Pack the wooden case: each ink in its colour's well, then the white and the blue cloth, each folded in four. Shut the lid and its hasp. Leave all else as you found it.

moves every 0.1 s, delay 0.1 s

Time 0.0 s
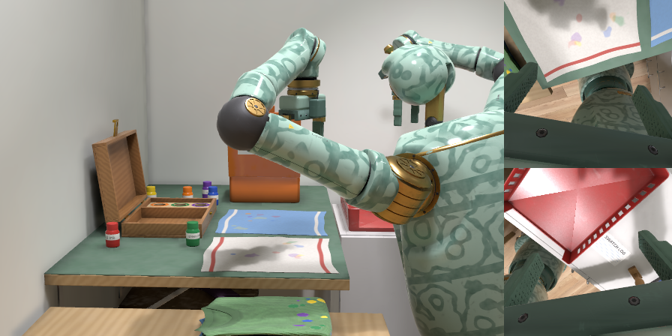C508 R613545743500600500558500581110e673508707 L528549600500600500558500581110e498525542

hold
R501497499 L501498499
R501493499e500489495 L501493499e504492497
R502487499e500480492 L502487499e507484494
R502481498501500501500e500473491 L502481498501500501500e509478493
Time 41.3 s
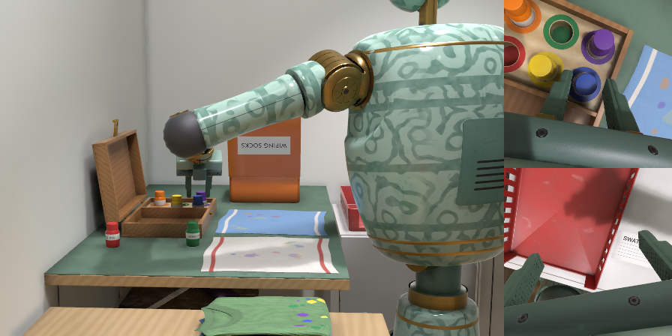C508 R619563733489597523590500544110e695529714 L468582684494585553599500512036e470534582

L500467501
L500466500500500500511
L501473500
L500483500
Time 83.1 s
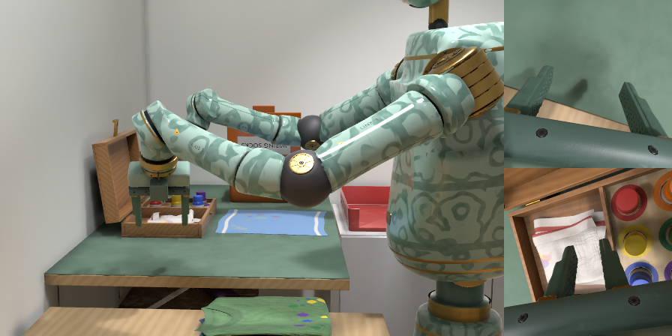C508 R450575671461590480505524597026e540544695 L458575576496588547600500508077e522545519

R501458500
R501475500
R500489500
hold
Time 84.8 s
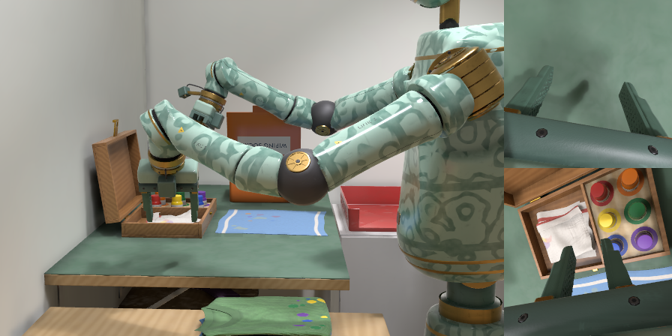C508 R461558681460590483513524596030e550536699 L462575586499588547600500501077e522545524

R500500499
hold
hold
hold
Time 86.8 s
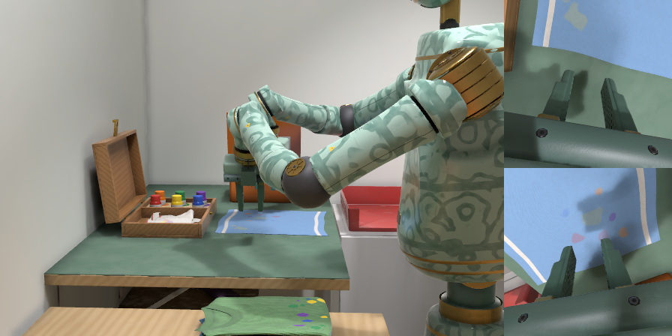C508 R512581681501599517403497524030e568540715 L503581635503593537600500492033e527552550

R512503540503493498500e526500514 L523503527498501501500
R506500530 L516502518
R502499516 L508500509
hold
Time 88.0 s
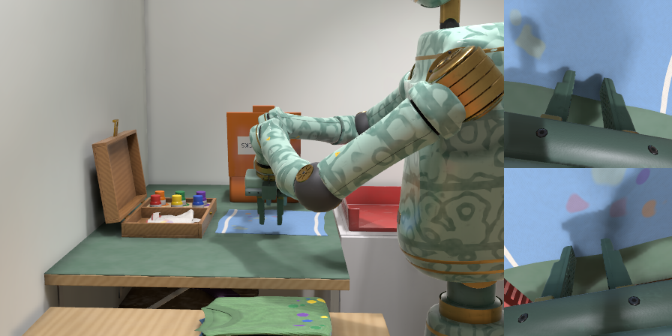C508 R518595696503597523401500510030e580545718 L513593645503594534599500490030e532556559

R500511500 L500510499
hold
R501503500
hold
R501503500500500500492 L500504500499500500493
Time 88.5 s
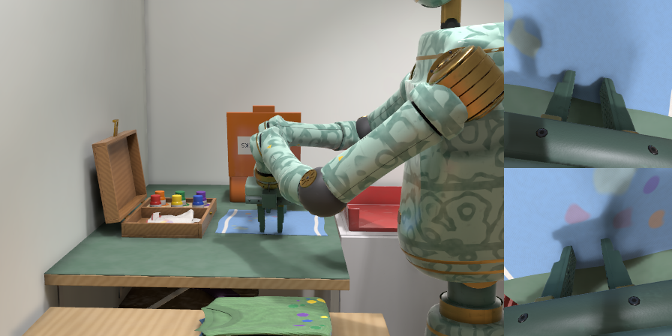C508 R517598696502597523401500510030e581548717 L513596645504594535599500489030e534558558

R500503500 L500503500
R499503500499500499492 L498503500499500500490
hold
R498503500500500500494 L497503500500500501495
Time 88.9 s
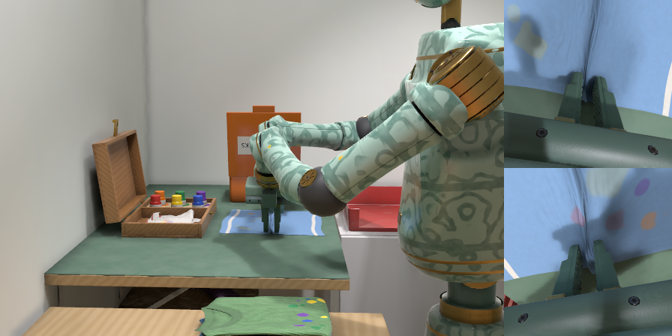C508 R518598696502597522401500510015e580548717 L513596645504594534599500489014e534558559

hold
R498503500500500500495 L497503500500499500495
R497503500 L496503500
hold
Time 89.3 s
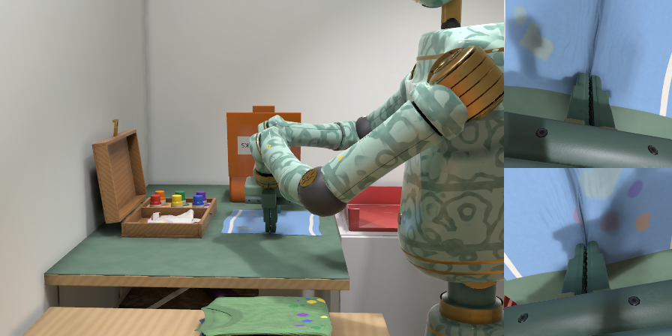C508 R517598696502597522401500510002e580548717 L512596645504594535599500489002e534558559

hold
L497503499499500501500
hold
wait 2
R496491500 L496491500
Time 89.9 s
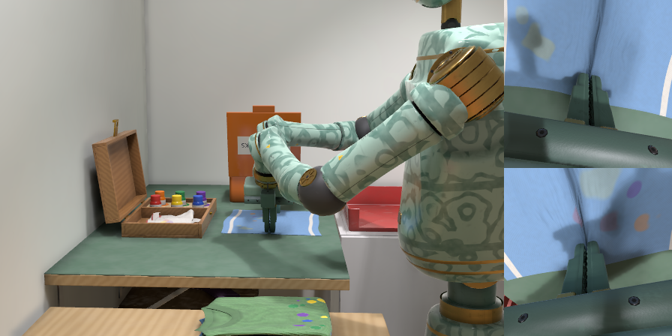C508 R517598696503597522401500510002e580548716 L512596645504594534599500490002e534558559

R492479500500500501500 L492478499
R485466498500500503500 L485465497500500502500
R481458494501500504500e481484498 L479459494501500504500
R476456491501499505500 L475456493501499505500
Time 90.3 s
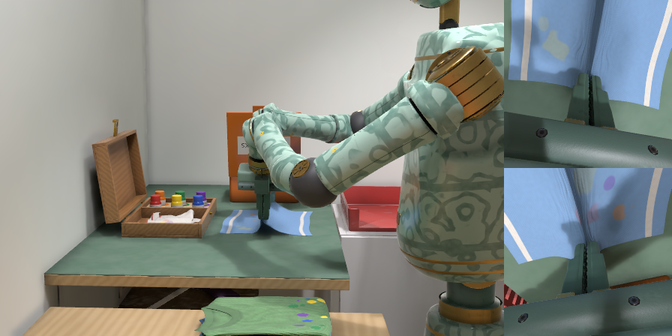C508 R512588695500597522401498510002e577545717 L507586644502594534599502490002e531554559

R473458491501499505500 L472457492500499506500
R472459491500499505500 L472459492500499506500
R472458490500500506500e476473495 L471459490500499506500
R470462485501499507500 L469462484501499507500
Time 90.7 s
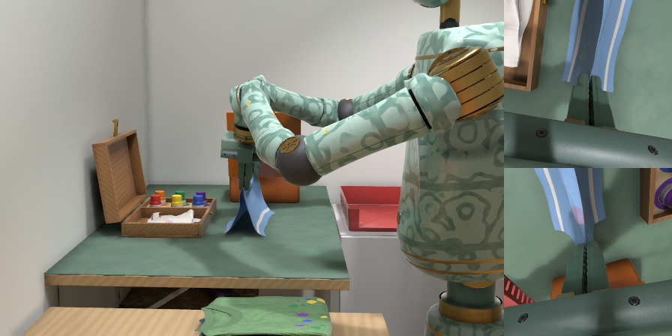C508 R501570691493597523401491509002e567536715 L496568641493593535599510491002e524544558

R467468480501499509500 L467468478501499508500
R465475473501499510500 L466475472501499509500
R464479469501499510500 L464479468500498511500
R463482468501498510500 L463483467500498511500
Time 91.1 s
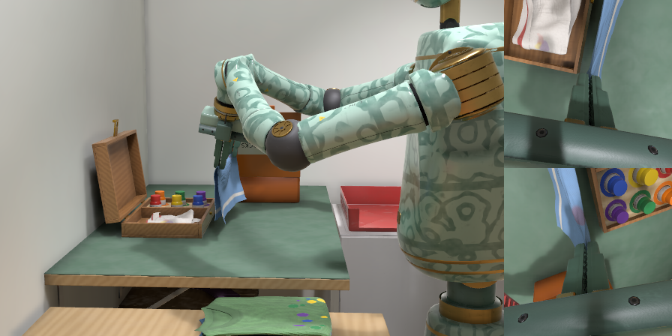C508 R486558682481595524403478508002e556529709 L482556631482591536597522493002e519536552

R461485470501498511500 L460485469501499512500e496499482
R457489475501499513500 L456489475501500512500e499501488
R453492480500500514500 L452494480500500513500
R450496485500500514500 L450496486500499514500
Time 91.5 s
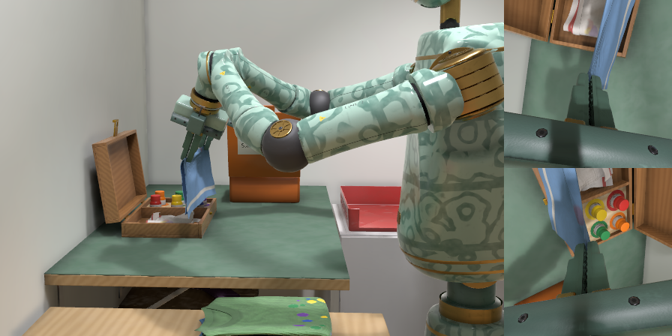C508 R469552670466591525407463506002e545530695 L464550619466587537592538494002e517535545

R449498489501500514500e486502470 L449498489500499514500
R450500492501500514500 L452500492501500514500
R452502494501499514500 L455502495501500513500
R456504498501499514500 L460506498501500512500
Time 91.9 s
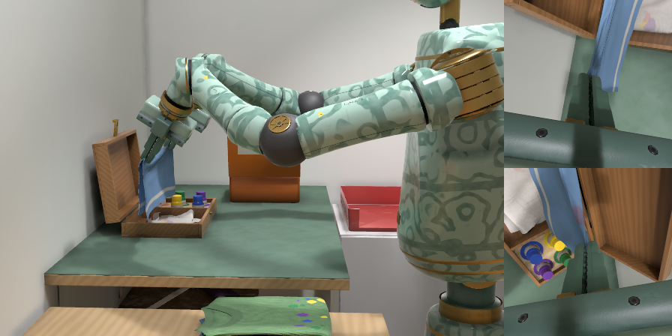C508 R448551666450583525415447506002e538529682 L443550615450578537583555495002e516533545

R463508501501500512500 L467512501500500511500
R477519502501500509500 L482522502500500508500
R492528501 L498530503
R506535499500500501500 L511535502500500499500
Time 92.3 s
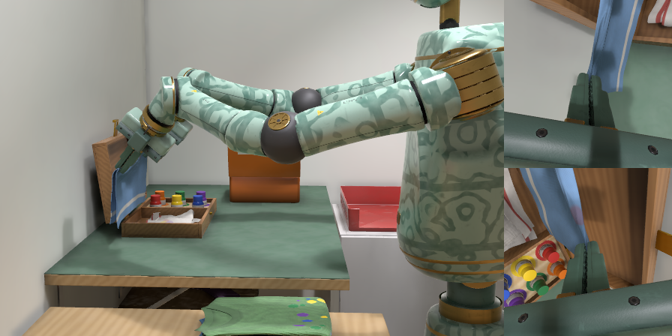C508 R435557665439575526423436505002e535527675 L431557615441572537576565496002e517532548

R515534498500500497500 L517533502500500496500
R521532498500500494500 L522532502500500494500
R525529497499500493500 L525529502500500493500
R528527497499500492500 L528528501500500492500
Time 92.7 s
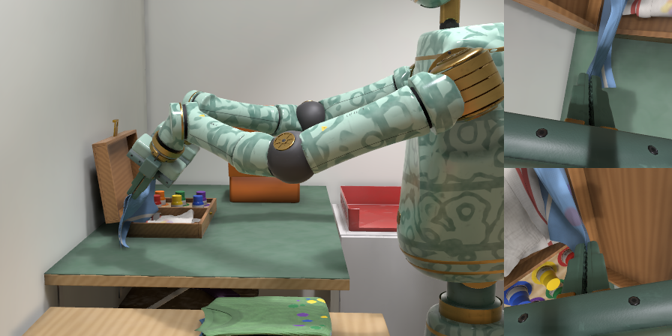C508 R441571665443578526420440505002e538535677 L438571616446575537580560496002e520541546

R529526497500500492500 L528527500500500492500
R529526497500500491500 L529527500499500491500
R530526497499500490500e509512508 L529527500499500490500
R529525498499500490500 L529526499500500490500
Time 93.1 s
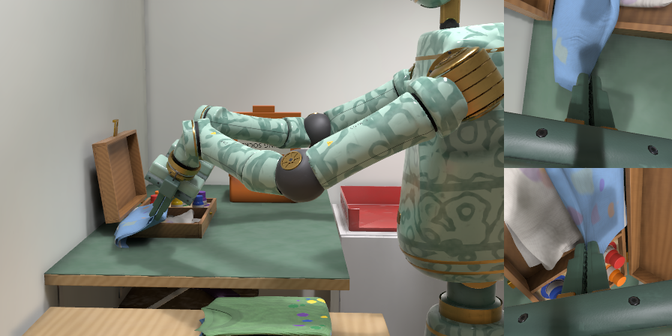C508 R453582663453584525413450505002e543543681 L450582616455582537587550495002e523548543

R529525498499500489500 L529525499500500489500
R525520499499500488500 L525520498499500488500
R519513499499500488500 L520513499499500489500
R511507499500500492500 L512507500500500493500
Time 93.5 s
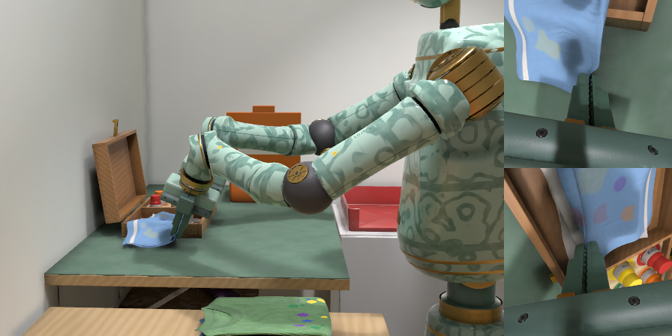C508 R464591663467591524407464505002e546547683 L461592615469588536593535495002e526553542

hold
hold
R501499500
hold
R501499500500500500513 L500499499500500500513
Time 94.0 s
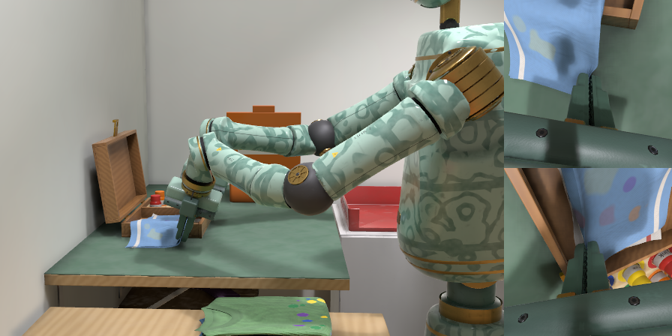C508 R466593662471593524405469505002e546548682 L463593615472589536595531495002e526554542

R500499500
L500499500
R500499500
L500498500
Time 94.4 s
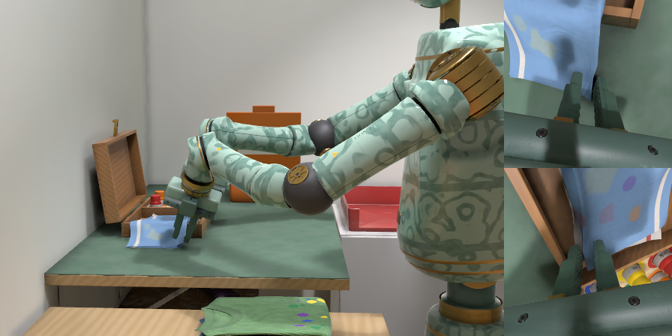C508 R466592662471593524405469505015e546547682 L463593615472589536595531495015e526554542

R500497500 L499496500
R499493500 L499493500500500499500
R498487500500500497500 L499488500499500497500
R499481500499500494500 L499482500499500494500
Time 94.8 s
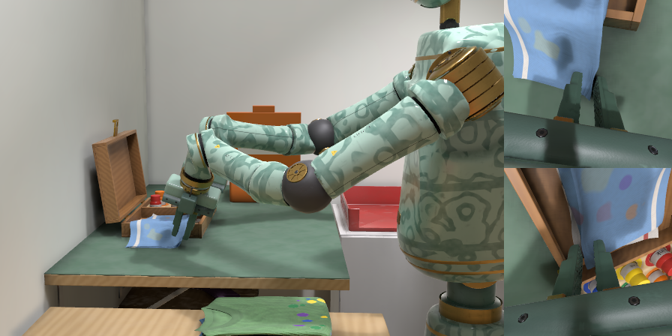C508 R465591662471593524405469505015e546547682 L462591615473589536595530495015e526553542

R500473499499500493500 L499474499500500493500
R500470499499501494503 L500469500500500493504
R499478496498506497500 L501477498500500495500
R498491493496514502504 L501489497501500497507
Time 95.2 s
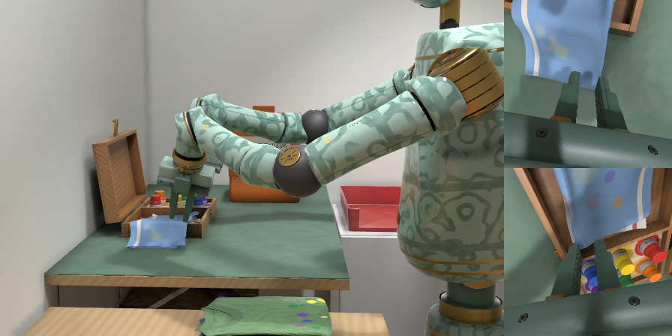C508 R465581662479595523403477506017e541541679 L462582615481592536597522494019e522546545

R496497489493522506500 L500496494501500497500
R495499485490528507504 L500496493501501497509
R495498483489531508500 L500494491502501496500
R495498483489531509503 L500492489503501496512
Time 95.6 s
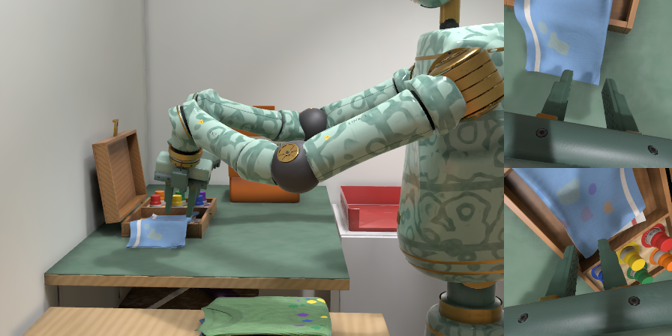C508 R463579657480596519413474542025e540540676 L462578613486592537598517494035e521545544

R494498483489531509500 L500491488503501495500
R494497484489532508504 L500491487503501495512
R494497484489532508500 L499491487503501494500
R494498483489532509503 L499492486503501494509
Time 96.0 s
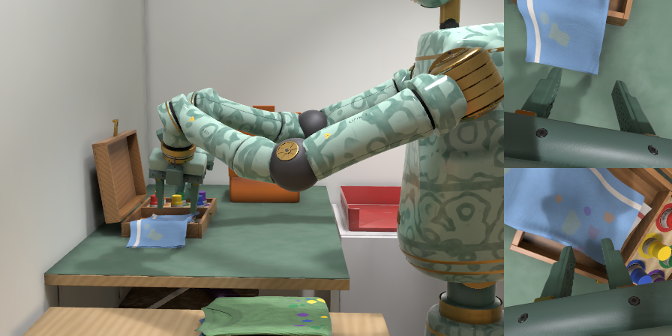C508 R461578651476596514440474576032e539540672 L462575608492591541599511493059e520543541

R494497484490532509500 L500492488503501495500
R494497484490532508504 L501492489503501496506
R494497485489531508500 L500493491502501496500
R494498485489529508500 L500495492501501496503
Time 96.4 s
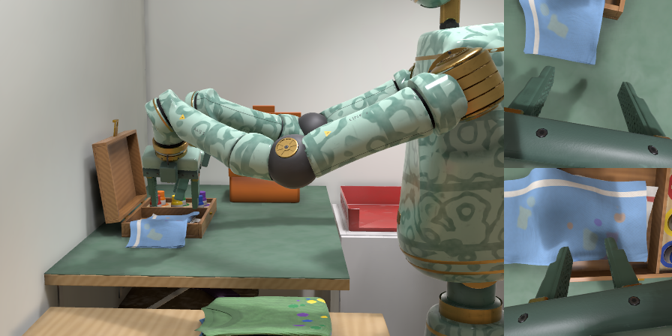C508 R458577644470595512485483597039e539542667 L461572603500589545600504492074e519541538

R496498488492524507500 L500496495501501497500
R497498492494517505500 L500497496
R498498495497509503500
R500499499499503501500
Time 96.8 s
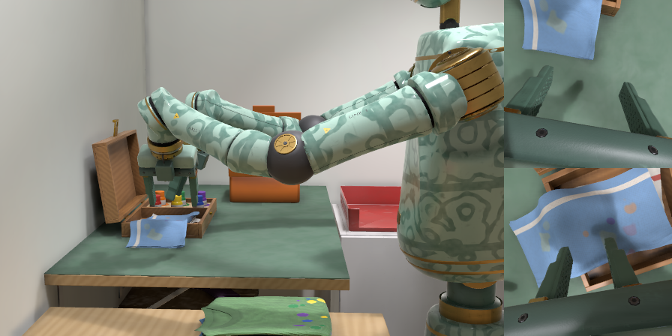C508 R456576639465593512521496598039e539543663 L461570600504588546600500490077e518540537

L501499500
hold
B500500501
B502499511
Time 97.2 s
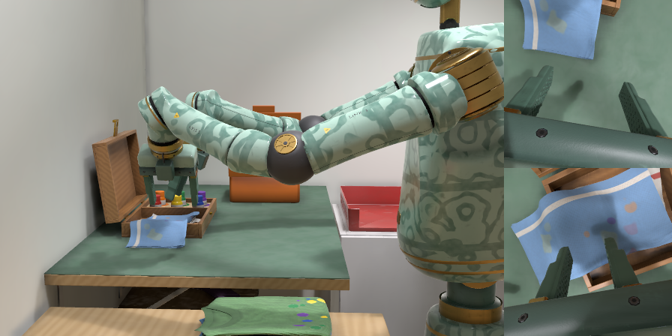C508 R455576639464593512523497597039e539543663 L461570600504588546600500490077e518540537

B506497529
R500500499 B509495545
B510494552
B510494550
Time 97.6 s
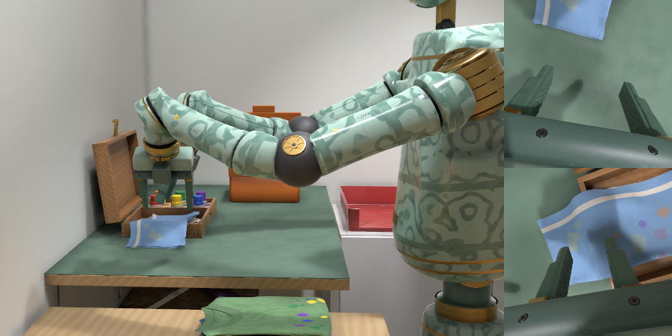C508 R449576625463593508514497599039e532543658 L459570588500589546600500500077e521540532

L501499500501500500500 B507496536
L501499501 B503498517
hold
hold
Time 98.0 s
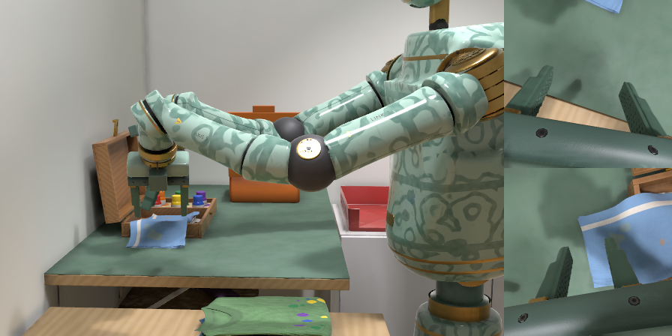C508 R445577612463593505505497600039e523543651 L457570575496588547600500509077e525540524

hold
hold
hold
hold
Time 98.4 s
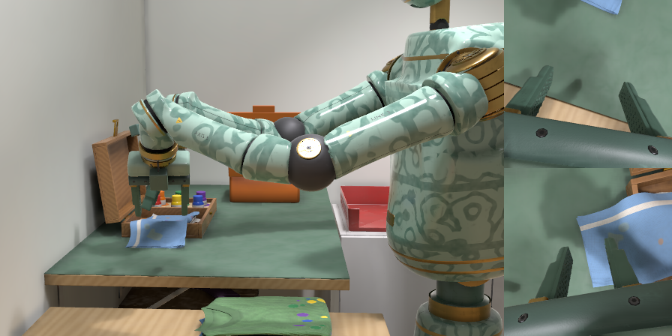C508 R445576613463593505506497600039e523543651 L458570576496588547600500508077e525540524

hold
R502512498
R503525497
R503538495
R503543495
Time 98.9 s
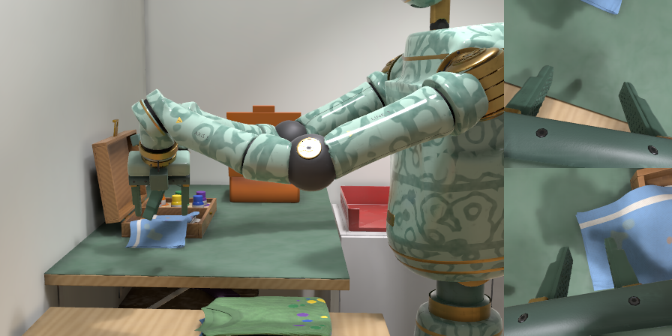C508 R446582612463593505506497600039e524545651 L458570576496588547600500508077e525540524

R503540497
R502529499
R501514500
hold
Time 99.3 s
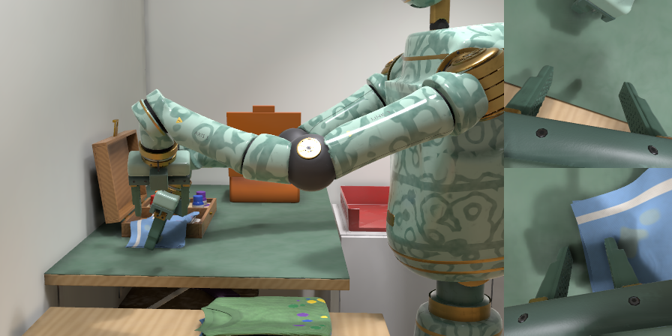C508 R447598611463593505505496600039e526549650 L458570576496588547600500508077e525540524

hold
hold
R501503502500500500493
R501503503500500500485
R501502504500501499500
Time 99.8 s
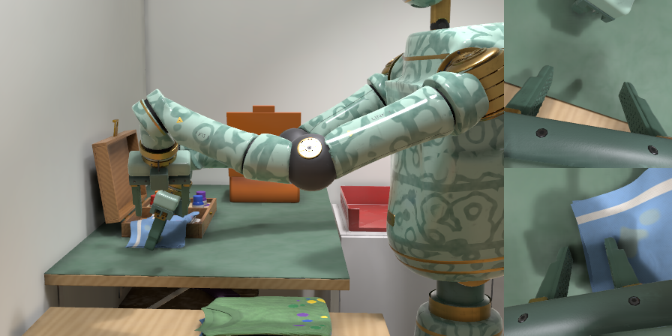C508 R447598611462592506505496600039e527550650 L458570576496588547600500508077e525540524

R501503504501501499492
R501503505
R501503506502500500493
R501502507503500499500
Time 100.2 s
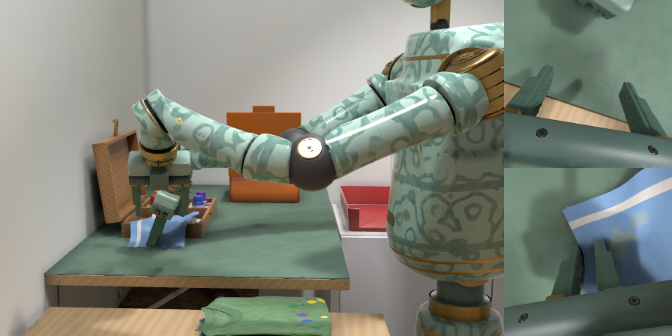C508 R447598612462592507506495600016e527550650 L458570576496588547600500508077e525540524

R501503507504500499495
R501503507504500499500
R501503507504500499500
hold
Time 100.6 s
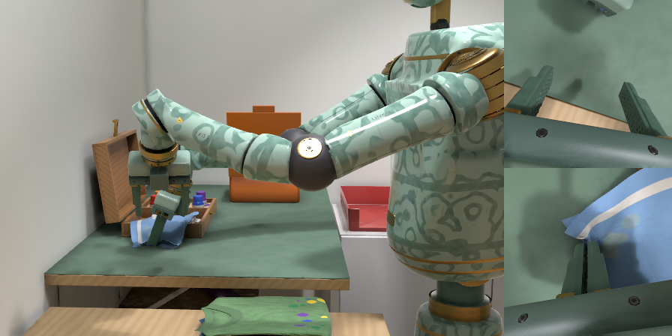C508 R447598614463592511505490599002e527550650 L458570576496588547600500508077e525540524

hold
hold
hold
R500491504
R500478506499500500500
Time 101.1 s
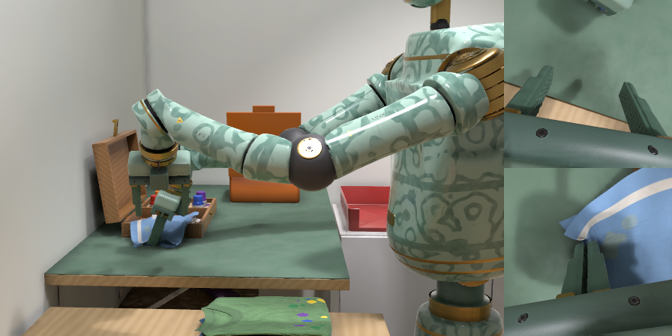C508 R447598615463592513505488599002e526549650 L458570576496588547600500508077e525540524

R501466513496500501500e498498519
R503463520493500500500e499500527
R503468522492500500500e500501526
R502477519494500500500e502501520
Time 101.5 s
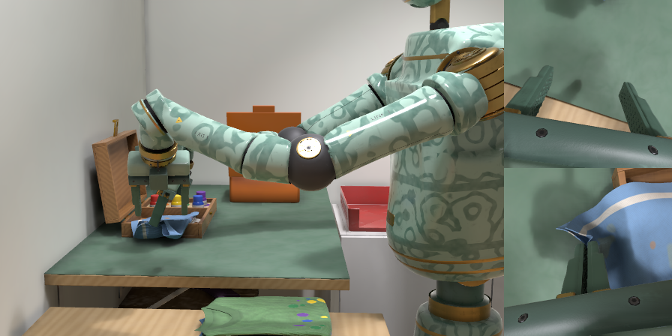C508 R447586620463592508505494600002e526549657 L458570576496588547600500508077e525540524

R502487511497500500500
R502495504
R501499500
hold
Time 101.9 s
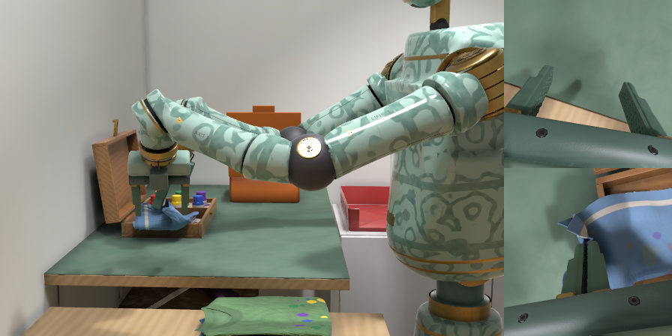C508 R448580625463593502505500600002e527550662 L458570576496588547600500508077e525540524

hold
hold
R501492507499501500500
R501485515
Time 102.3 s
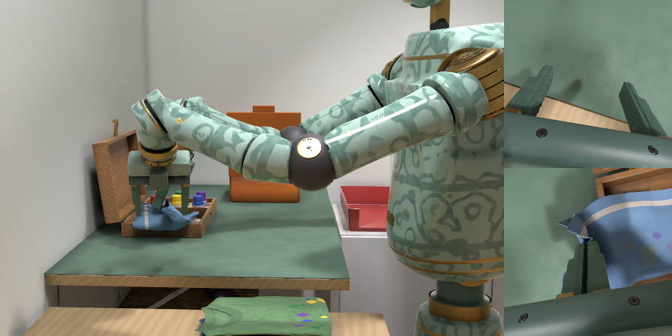C508 R448580625463593502505500600002e526549662 L458570576496588547600500508077e525540524

R501481523498500500500
R501481527496500500500
R501484530494500501500
R502489532493500501500
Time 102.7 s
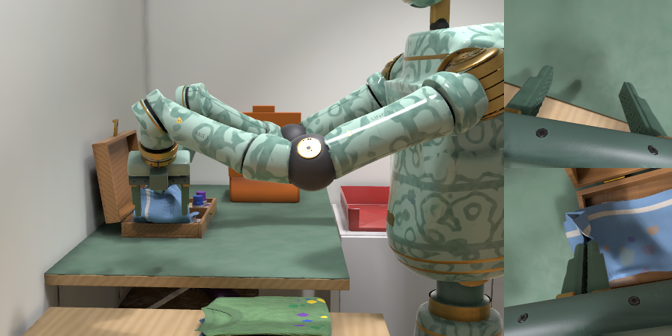C508 R448572635462593498506504600002e527549668 L458570576496588547600500508077e525540524

R502497533492500500500
R502503532491500500500
R503511530491500501500
R502515530492500501500
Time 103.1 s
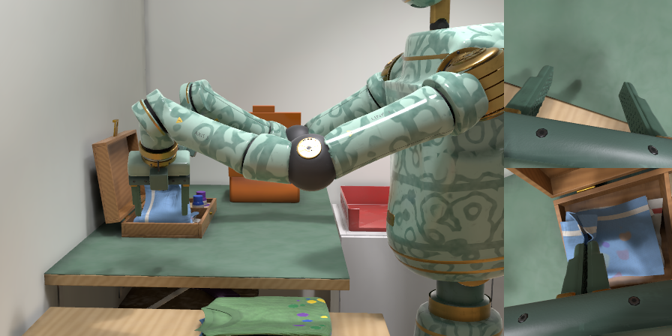C508 R449572649462592487506516599002e531550679 L458570576496588547600500508077e525540524

R502520528493500500500
R502523525494500500500
R502526522495500501500
R502527520496500501500
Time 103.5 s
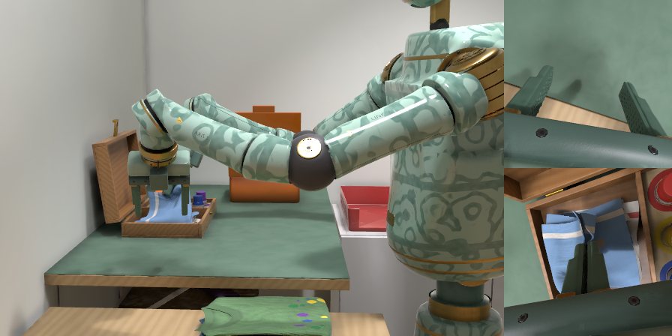C508 R449579659462590479506525597002e537554687 L458570576496588547600500508077e525540524

R501524517496500500500
R501518513497500500500
R501510508
R501503503
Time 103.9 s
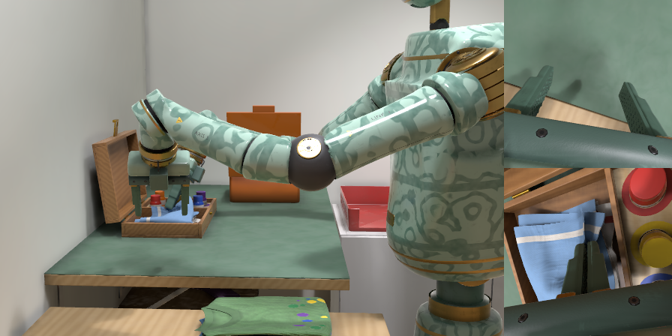C508 R450590667461588474505531595002e541557689 L458570576496588547600500508077e525540524

hold
hold
hold
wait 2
R500499500500500500513 L505499496500496500500
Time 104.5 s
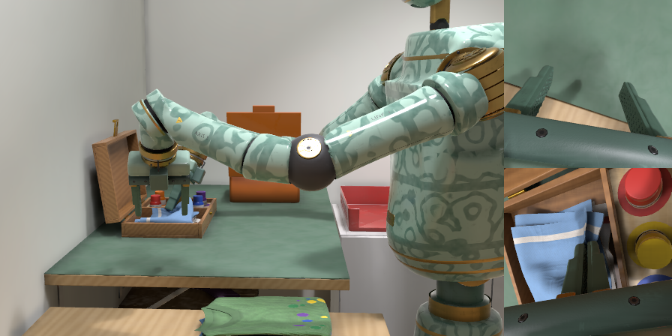C508 R450591667461588474505531595002e542558690 L458570576496588547600500508077e525540524

R500498500 L511498490499491499500
R501496501 L518497483498485498500
R501494502 L522496479498481498500
R501492504 L526496476498478497500
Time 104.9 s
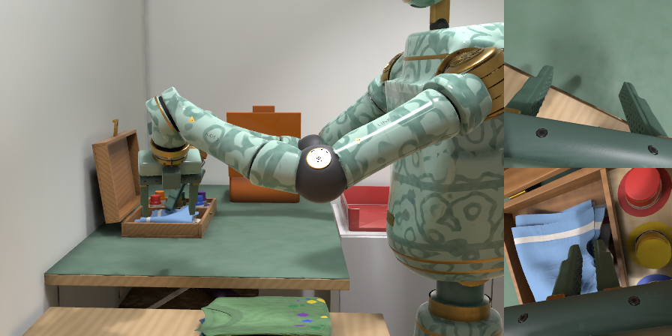C508 R450590668461588474505530595015e542557690 L463569571490589544597499524077e528543517

R501488506 L528495474498477497500
R501480508503500500500 L529495473498476497500
R500472508507500500504 L529495474498476497500
R496470505507501502500 L529495473498476496500
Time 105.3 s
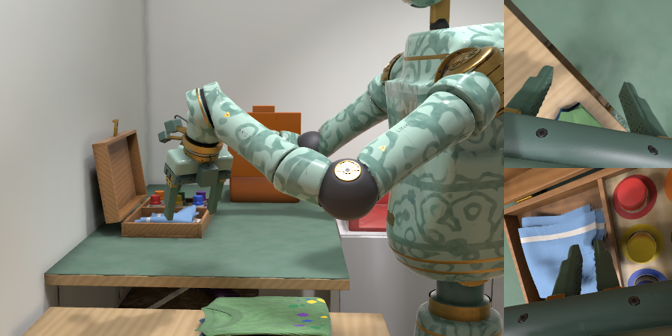C508 R450583670461589476505528596015e541555692 L474567560479591536583497555077e537547501

R490470502506501504511 L530495472498476496500
R483465501505501507500 L529495472497476496500
R479457501506501509518 L529495472497476496500
R476451501507501511500 L530495472498476496500
